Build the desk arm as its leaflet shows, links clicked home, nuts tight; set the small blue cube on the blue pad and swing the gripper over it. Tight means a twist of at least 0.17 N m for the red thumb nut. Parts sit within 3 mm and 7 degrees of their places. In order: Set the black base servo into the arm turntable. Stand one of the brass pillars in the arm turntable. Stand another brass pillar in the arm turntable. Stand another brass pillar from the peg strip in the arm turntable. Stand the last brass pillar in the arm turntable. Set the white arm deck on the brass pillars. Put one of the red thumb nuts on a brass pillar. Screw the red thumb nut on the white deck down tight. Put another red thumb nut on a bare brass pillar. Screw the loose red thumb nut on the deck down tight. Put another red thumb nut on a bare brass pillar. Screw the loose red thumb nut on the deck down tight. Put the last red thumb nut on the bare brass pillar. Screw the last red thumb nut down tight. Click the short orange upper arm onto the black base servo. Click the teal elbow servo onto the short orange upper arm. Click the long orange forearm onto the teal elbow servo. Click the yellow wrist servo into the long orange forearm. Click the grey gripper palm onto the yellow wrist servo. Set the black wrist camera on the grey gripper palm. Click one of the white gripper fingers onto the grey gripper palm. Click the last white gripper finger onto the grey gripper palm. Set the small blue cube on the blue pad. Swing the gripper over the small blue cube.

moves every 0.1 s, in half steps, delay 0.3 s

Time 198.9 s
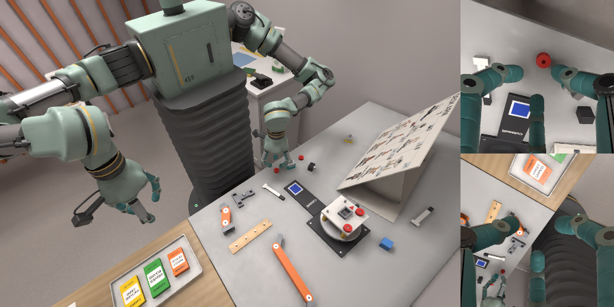C546 R434600311500600500444500583044t500470646i526515646m474515646e364542322 L521661388500600500514500599035t500526646i522487646m478487646e568607440

L506554509
L503548506t500496500i498502500m503502500
L500530502i497502500
Lt500496500m504503500
Lt500496500i497502500m504503500
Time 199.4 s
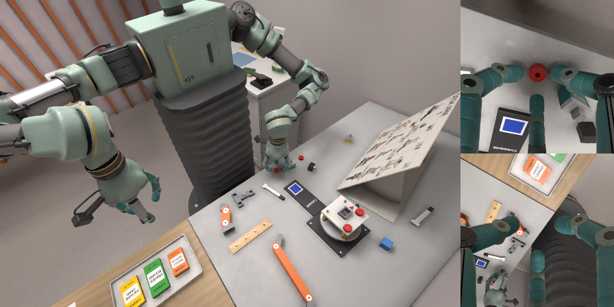C546 R434600311500600500444500583044t500470646i526515646m474515646e364542322 L523672390500600500514500599035t500525646i522487646m478487646e565613446

Lt500496500i497502500
Lt500496500m504502500
Lt500496500i497502500m504502500
Lt500496500i497502500m504502500
Lt500498500i499500500m499500500
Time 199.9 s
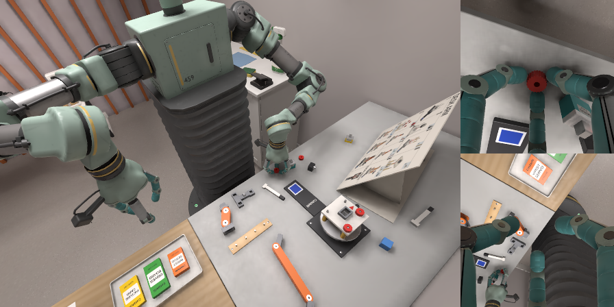C546 R434600311500600500444500583044t500470646i526515646m474515646e364542322 L523675390500600500514500599022t500519646i517490646m484491646e564614446

Lt500498499i497502498m504502498
Lt500495497i493504496m508505496
Lt500492496i490506495m511507494
hold
Lm510505495
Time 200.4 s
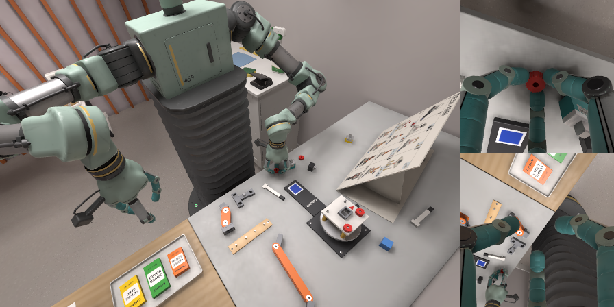C546 R434600311500600500444500583044t500470646i526515646m474515646e364542322 L522675390500600500514500599017t500516646i516491646m486492646e564614446

Lt500496498i494504497m506502497
hold
hold
L500478502
L502454498498496500500
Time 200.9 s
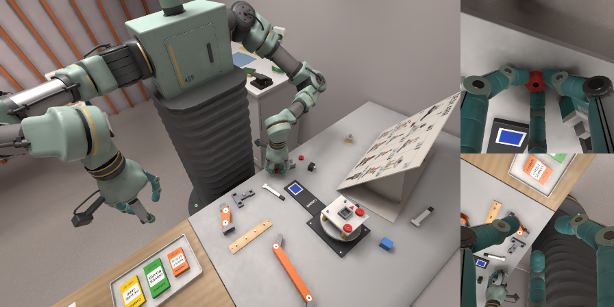C546 R434600311500600500444500583044t500470646i526515646m474515646e364542322 L522675390500600500514500599017t500516646i515491646m486492646e564614446

L512432476498476500500e519468468
L523426447500452500500e517460448
L536428415500424500500e511454425
L544434391500406500500e505450412
L550440378500394500500e498448407
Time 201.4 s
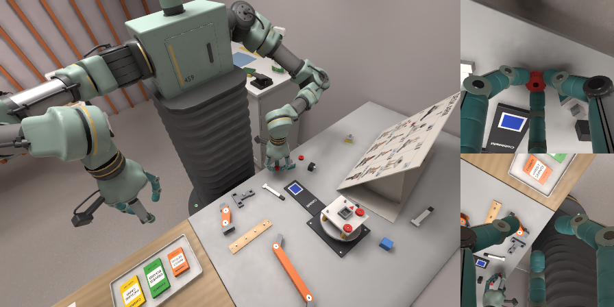C546 R434600311500600500444500583044t500470646i526515646m474515646e364542322 L524666386500600499502501600017t500516646i516491646m486492646e567609442

L551440373500390502500t500495498i493504497m508503497e492446406
L551440373500388500500t500494497i491504496m509504496e488442407
L552440375500390500500t500493497i490505495m510505495e480440406
L552440375498390500500e473440405
L550440378498390500500e464440407
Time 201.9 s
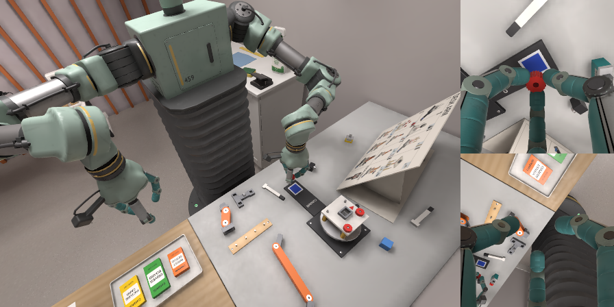C546 R434600311500600500444500583044t500470646i526515646m474515646e364542322 L535653360500600500432500574017t500516646i516491646m487492646e567598423

L547444386498398498500
L541448398498408498500
L533458419498426498500
L525470443498446498500
L515482471498470498500
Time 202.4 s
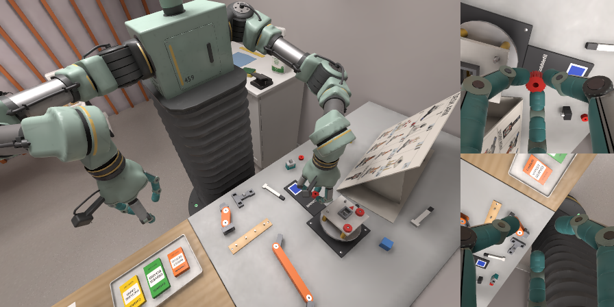C546 R434600311500600500444500583044t500470646i526515646m474515646e364542322 L546641334500600501400500503016t500515646i515491646m487492646e560584403

hold
L502496502
hold
L501498504500500500500
hold
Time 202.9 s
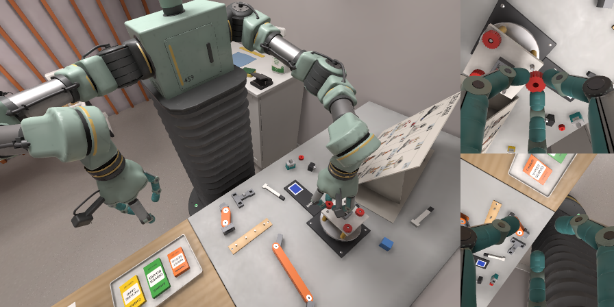C546 R434600311500600500444500583044t500470646i526515646m474515646e364542322 L549638326500600500402500479016t500515646i515491646m487492646e556580397

hold
L503514508500498500500
L508530511
L513544514500496500500
L513540514
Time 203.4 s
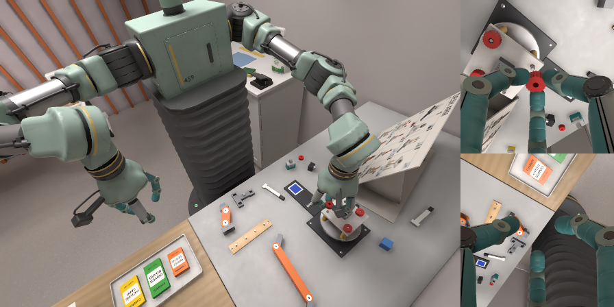C546 R434600311500600500444500583044t500470646i526515646m474515646e364542322 L549638326500600500402500478016t500515646i515491646m487492646e556580397

L510526510
hold
hold
hold
hold
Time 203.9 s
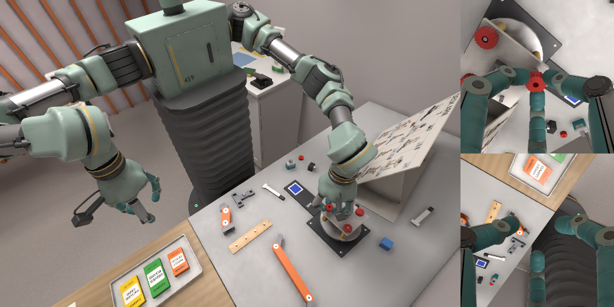C546 R434600311500600500444500583044t500470646i526515646m474515646e364542322 L551646328500600500403500477016t500515646i515491646m487492646e556584399

L501498504500498500500
hold
L501500504i490506495m510504495
L501504504
L501510504
L501516504
L499518504
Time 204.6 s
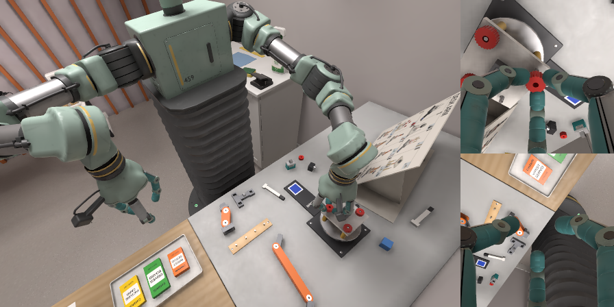C546 R434600311500600500444500583044t500470646i526515646m474515646e364542322 L551646328500600500403500476016t500515646i515491646m487492646e556584399

L499514504
hold
hold
hold
hold
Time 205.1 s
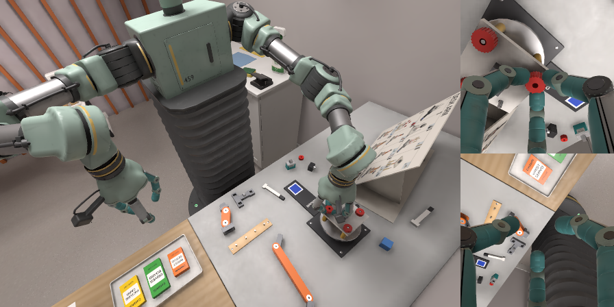C546 R434600311500600500444500583044t500470646i526515646m474515646e364542322 L551649328500600500403500476016t500515646i516491646m487492645e555586399

L503498504500548500500
L503498504500598500500
L503498504500636500500
L503498504500644500500
L503498504500646500500
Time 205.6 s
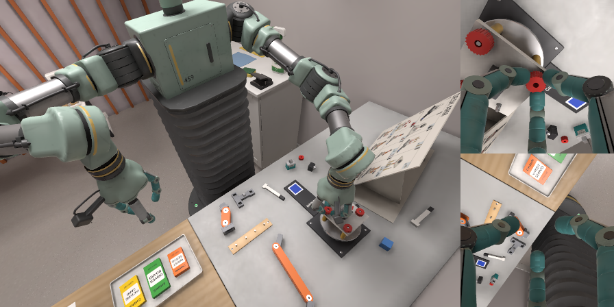C546 R434600311500600500444500583044t500470646i526515646m474515646e364542322 L551650328500600500401500489016t500516646i515491645m487493645e554586399

L503498504500638500500t500495498i493504497m507502497
L501498504500598500500t500498499i497501499m503501499
L501498504t500501500i501500500m499500500
L501498504500516500500t500502500i502499500m498499500
Lt500502500
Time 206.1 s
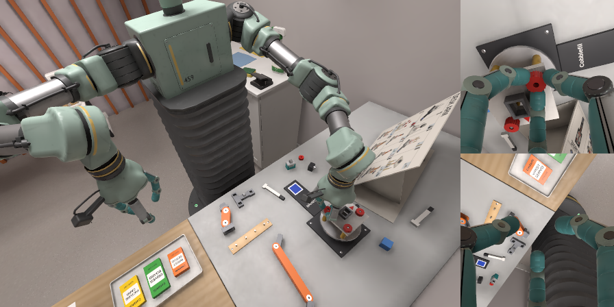C546 R434600311500600500444500583044t500470646i526515646m474515646e364542322 L552650328500600500441500581016t500516646i515491646m486493645e554588399

hold
L498494502m499499500
L498480502
L498468500
L500470502t500502500m499499500
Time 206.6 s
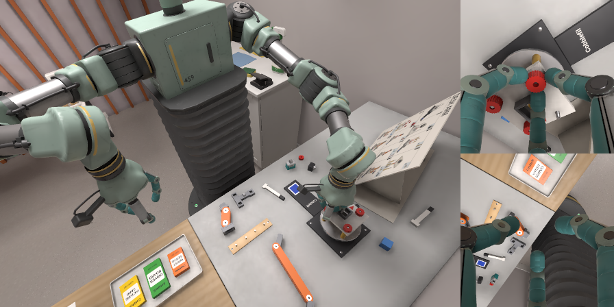C546 R434600311500600500444500583044t500470646i526515646m474515646e364542322 L552650328500600500452500588021t500518646i518490646m484492646e554588399

L500482502m498498501
Lt500502501i501499501
hold
Lt500501500
L501496504498492500500t500496500i497502500m503502500
